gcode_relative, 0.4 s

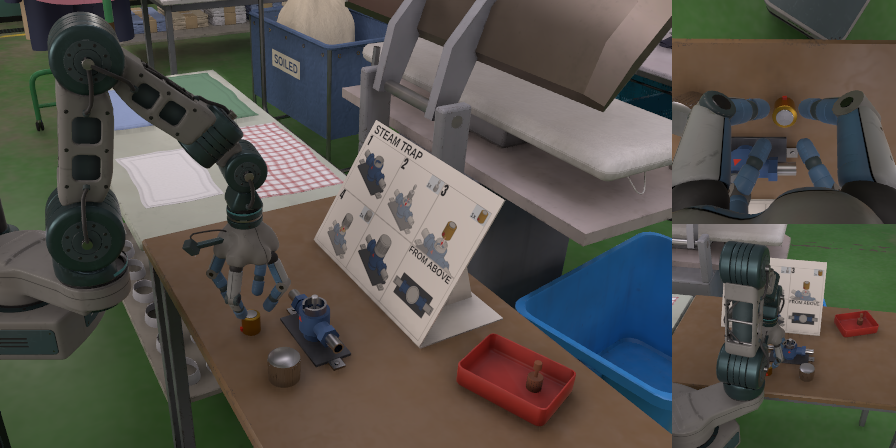R 444 9 72, 0 0 -100, 30 95 0, 52, tips 0 -35 157, 36 0 157, 0 36 157, -35 0 157. Base. Camera 566 -1011 799, 3 87 -49, 100 -2 2

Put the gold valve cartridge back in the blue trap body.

G91 G1 X0.3 Y1.6 Z-31.3
